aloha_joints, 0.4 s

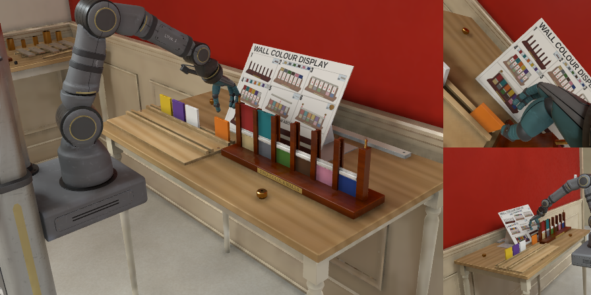R joints 15 11 13 112 -3 20 0, 526 -4 911, 0 0 -100, 100 0 0, 40, tips 12 13 104, 18 65 105, 4 66 105. Torso joints 470. Base. Camera -429 -1205 1461, 56 72 -41, 78 -63 -5
[0.262, 0.195, 0.232, 1.961, -0.046, 0.350, -0.007, 0.50, 0.012, 0.013, 0.104, 0.018, 0.065, 0.105, 0.004, 0.066, 0.105, 0.470, 0.000, 0.000, 0.000]

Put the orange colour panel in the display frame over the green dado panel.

[0.251, 0.218, 0.222, 1.980, -0.065, 0.307, 0.011, 0.50, 0.012, 0.012, 0.104, 0.018, 0.066, 0.105, 0.004, 0.066, 0.106, 0.470, 0.000, 0.000, 0.000]
